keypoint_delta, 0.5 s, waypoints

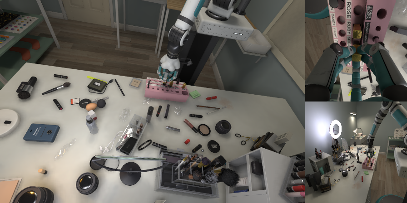R 155 546 581, 1 100 0, -81 0 -58, 15, tips 0 -14 146, 15 -4 146, 9 14 147, -9 12 146, -15 -4 146. Base. Camera 661, 12 80 59, 99 -14 0

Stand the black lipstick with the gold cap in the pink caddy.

R501522499484501492509500510t500512493i485503491m489486490r510488492l512505493 B500500500
